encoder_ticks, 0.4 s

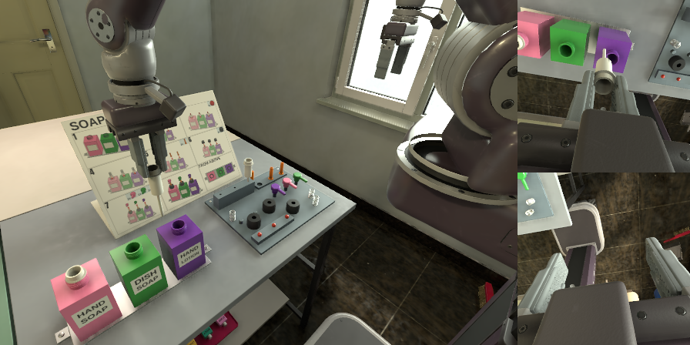R joints 17 4 16 119 0 40 -16, 349 -275 362, 0 0 -100, 0 -100 0, 94. L joints 28 34 21 85 0 40 -29, 451 396 259, 0 0 -100, -1 -100 0, 24. Torso joints 859. Base. Camera 35 536 519, 59 -59 -55, -68 -73 5
2237,2091,2236,3407,2045,2505,1861,94,2367,2436,2290,3011,2051,2500,1723,24,859,0,0,2048

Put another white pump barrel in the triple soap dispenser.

2237,2092,2236,3406,2044,2505,1861,94,2468,2486,2274,2954,2043,2521,1629,22,859,0,0,2048
